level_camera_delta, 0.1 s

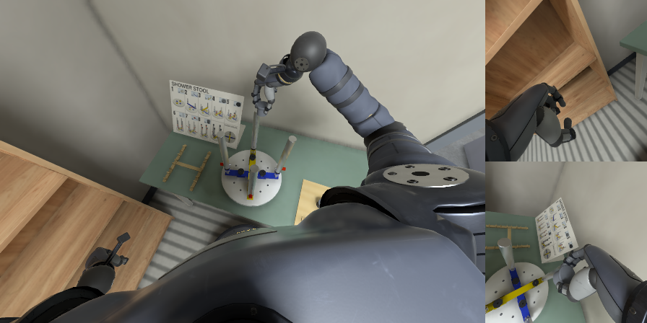R 67 400 423, -3 99 -14, -53 10 84, 27, tips 16 25 124, 23 67 125, 6 69 125, -10 42 56, -22 42 51. L -456 688 -28, 0 100 0, 94 0 -34, 14, tips 17 -27 106, 17 -67 108, 6 -44 74, -10 -40 66, -21 -39 60. Base. Head -20 62. Camera 822, 0 88 47, 100 0 0

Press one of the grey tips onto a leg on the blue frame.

R452487485505481502485t503539482i497479492m499478490r500501500l500500500 L500500500500500500499t499500500i500500500m500500499r500500499l500499500 B500500500 E501500
